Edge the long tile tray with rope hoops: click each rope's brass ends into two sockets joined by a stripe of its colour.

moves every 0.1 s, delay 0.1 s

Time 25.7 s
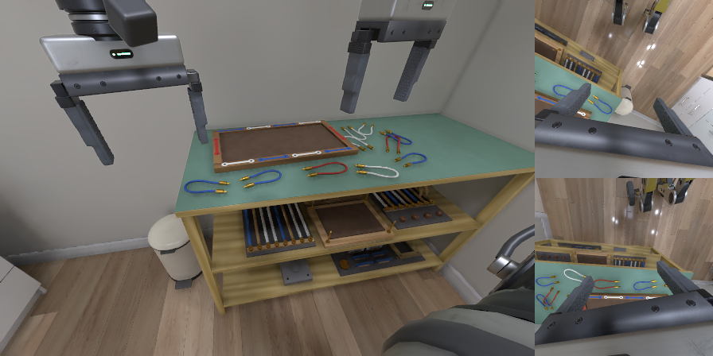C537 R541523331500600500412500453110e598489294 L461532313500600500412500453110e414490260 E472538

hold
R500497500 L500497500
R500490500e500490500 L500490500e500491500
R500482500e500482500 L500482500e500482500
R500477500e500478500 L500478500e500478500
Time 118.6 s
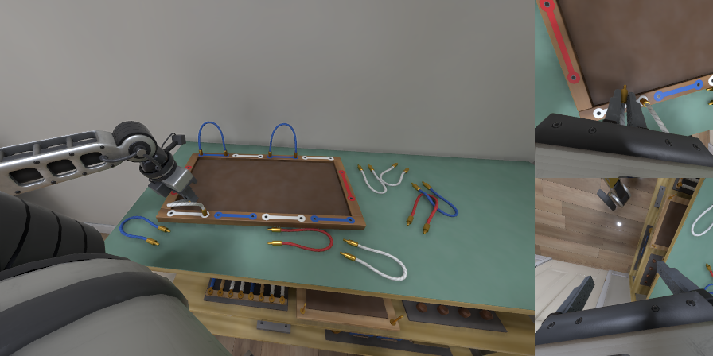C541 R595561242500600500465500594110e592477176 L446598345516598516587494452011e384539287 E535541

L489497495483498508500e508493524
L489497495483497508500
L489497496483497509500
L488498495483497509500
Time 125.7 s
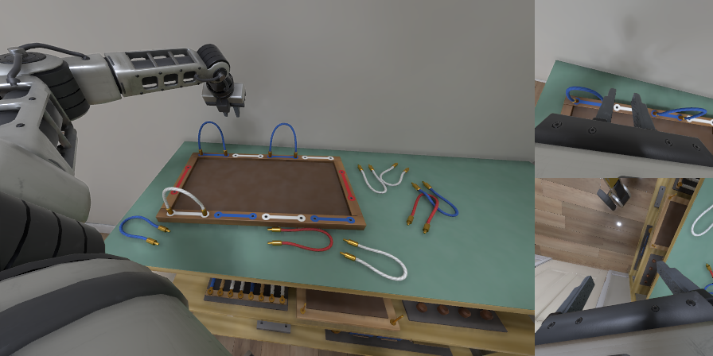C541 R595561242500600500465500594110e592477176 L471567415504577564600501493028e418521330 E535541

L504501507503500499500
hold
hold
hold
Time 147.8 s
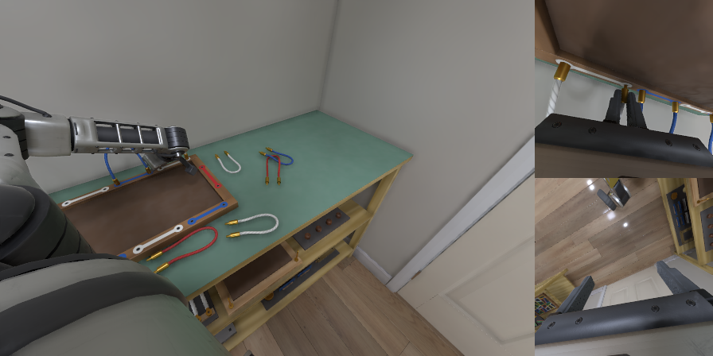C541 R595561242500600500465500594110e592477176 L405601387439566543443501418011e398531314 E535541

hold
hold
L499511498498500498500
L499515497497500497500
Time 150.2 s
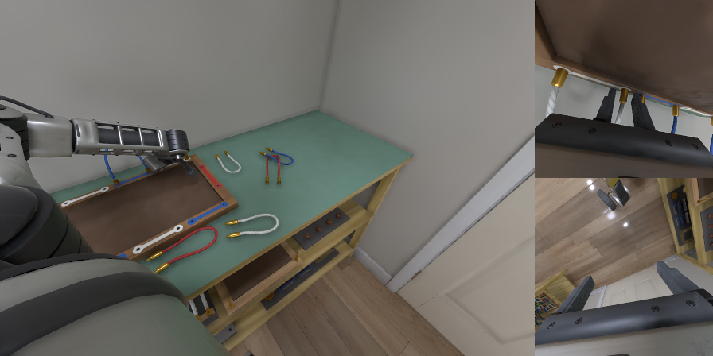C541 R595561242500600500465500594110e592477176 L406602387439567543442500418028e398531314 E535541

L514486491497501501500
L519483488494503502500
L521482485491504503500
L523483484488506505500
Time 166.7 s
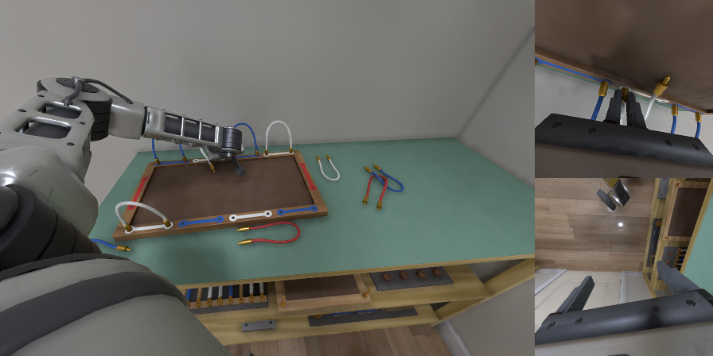C541 R595561242500600500465500594110e592477176 L456602402468567567410500457010e420530332 E535541

L500498501
hold
hold
L500499500500500500518
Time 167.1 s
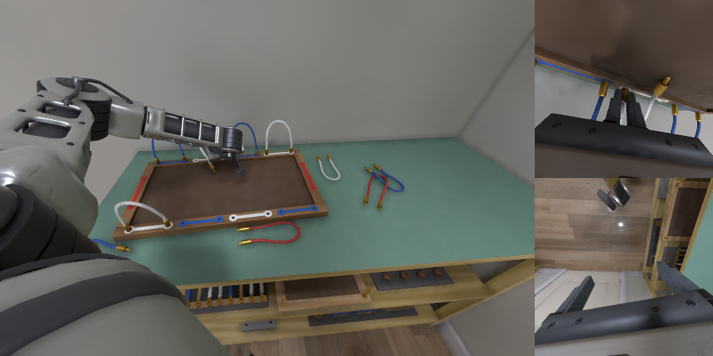C541 R595561242500600500465500594110e592477176 L456601402468567567410500457010e421530331 E535541

L500500500
hold
hold
hold
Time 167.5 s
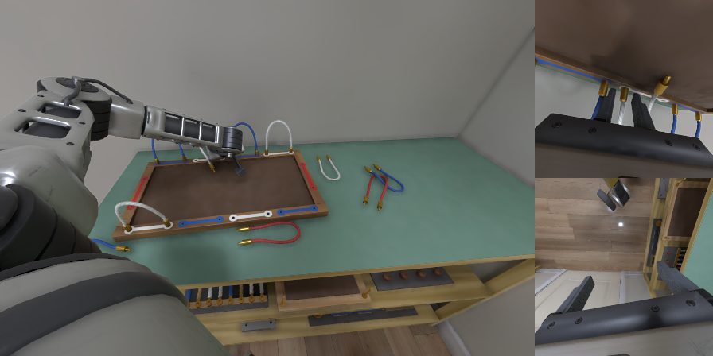C541 R595561242500600500465500594110e592477176 L456601402468567567410500457028e421530332 E535541

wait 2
L501498497
L502495495
L504491492499500499500
L505489488498500499500
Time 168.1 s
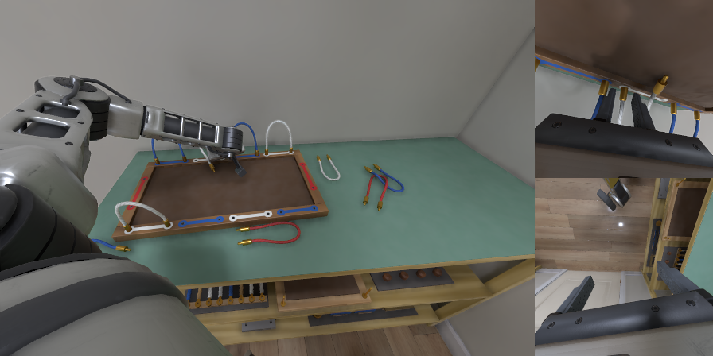C541 R595561242500600500465500594110e592477176 L457600401468567567410500457028e420530331 E535541

L505488487495499497500
L503489488492499495500
L500492491489499493500
L498494493486499491500
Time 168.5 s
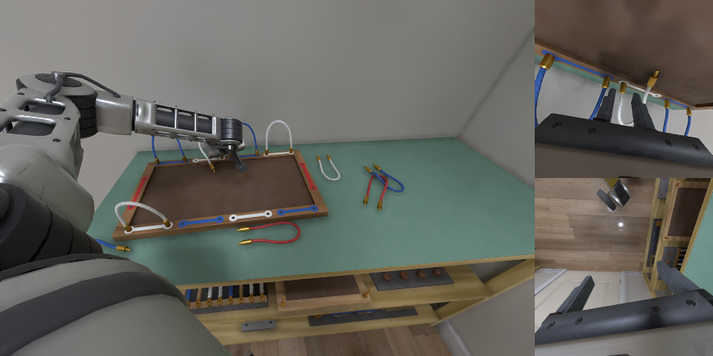C541 R595561242500600500465500594110e592477176 L459595395471575560410501456028e416528329 E535541

L497495494484498490500
L497495495484498490500
L498495495484498490500
L497496495484498490500
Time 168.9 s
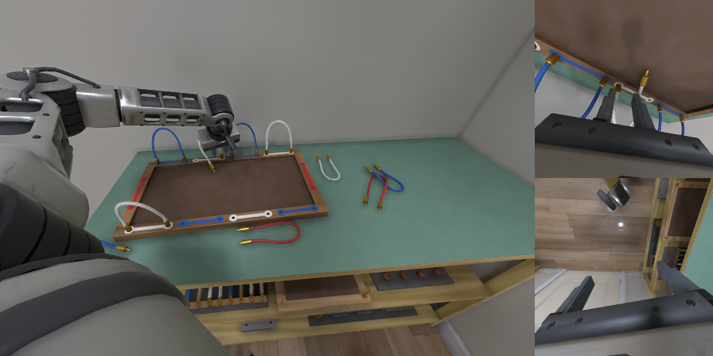C541 R595561242500600500465500594110e592477176 L458593393482590540412504453028e413526327 E535541

L496497496484498490500
L495498497484498491500
L495499498484498491500
L495500499484498491500e509496505
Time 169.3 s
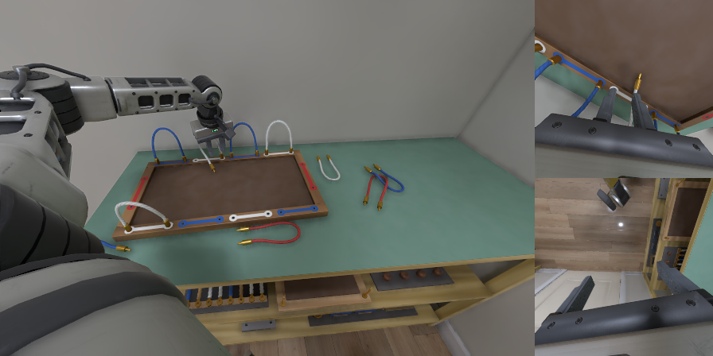C541 R595561242500600500465500594110e592477176 L456592391495598517414504449028e413526327 E535541

L495500500484498491500
L495499501484498491500
L494501500483498492500
L494501500483498492500
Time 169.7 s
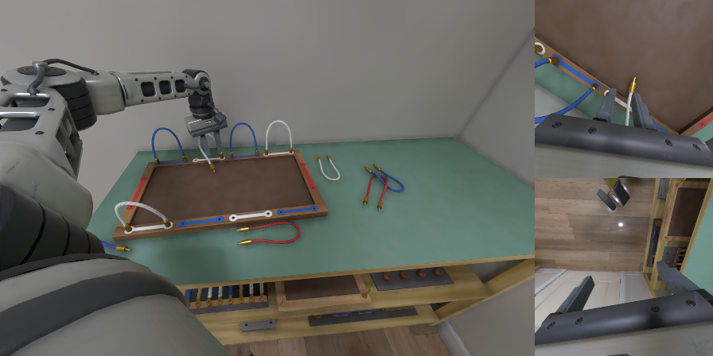C541 R595561242500600500465500594110e592477176 L453591391508599493416503446028e420526331 E535541

L495500500485498493500
L496500501488498494500
L497500501492499496500
L498500500496499498500
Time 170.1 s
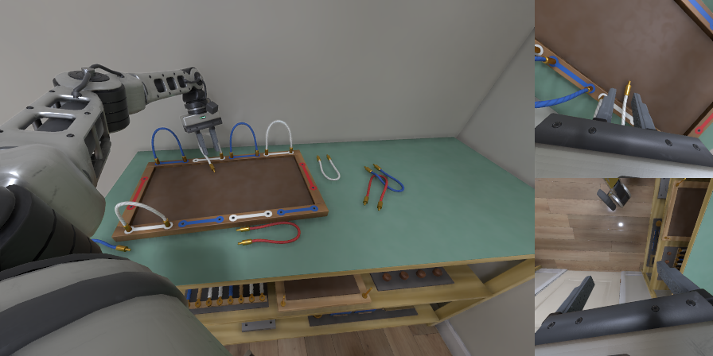C541 R595561242500600500465500594110e592477176 L451592391519595473418500443028e431530336 E535541

hold
L499500500499500500500
hold
hold
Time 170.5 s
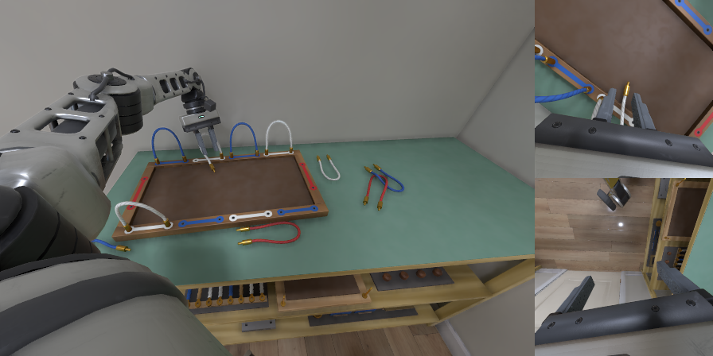C541 R595561242500600500465500594110e592477176 L451591391520593470418500443028e433530337 E535541

hold
L499506499
L497513498500502500500
L496521496500503500500
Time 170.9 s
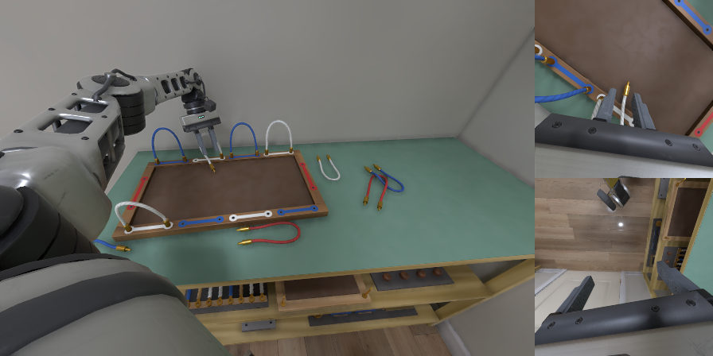C541 R595561242500600500465500594110e592477176 L451593391520593470417500444028e433532336 E535541

L496526496500504500500
L497524497
L499518498
L500511499
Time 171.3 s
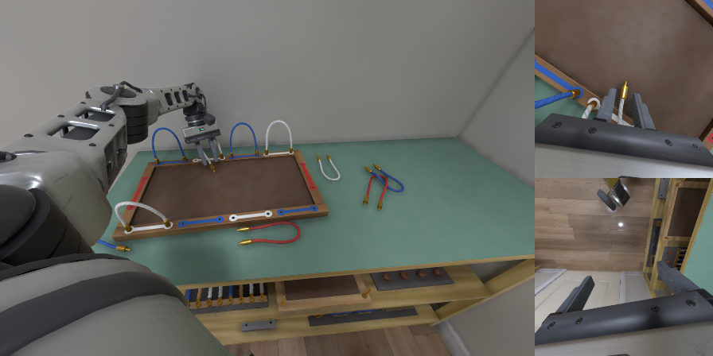C541 R595561242500600500465500594110e592477176 L450603390519593469415500447028e433536336 E535541

L500506499
hold
hold
hold
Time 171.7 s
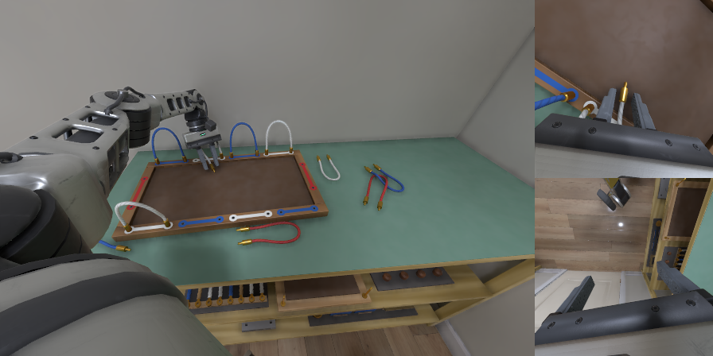C541 R595561242500600500465500594110e592477176 L450605389519593470415500447028e433537336 E535541

hold
L500500500500501500471
hold
hold
hold
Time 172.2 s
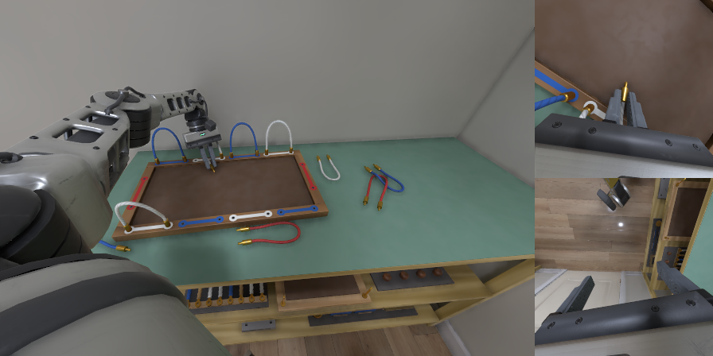C541 R595561242500600500465500594110e592477176 L450605389518593469415500448011e434537336 E535541

hold
hold
L500497500502500501500
L500493500505500502500
L498489501508500504500
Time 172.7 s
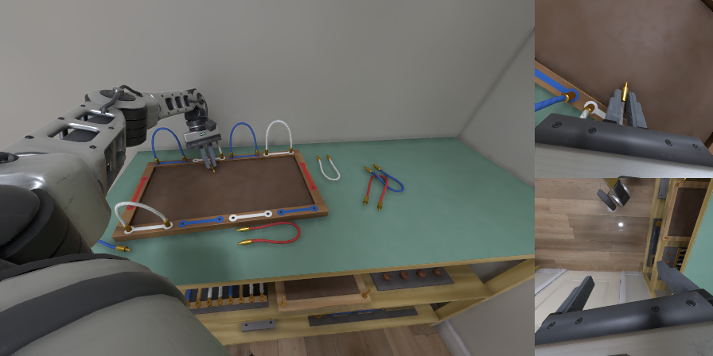C541 R595561242500600500465500594110e592477176 L450604389517595473415500448011e429534335 E535541

L497487502511501506500
L495487503514501507500
L494489504517501507500
L491493505517501508500
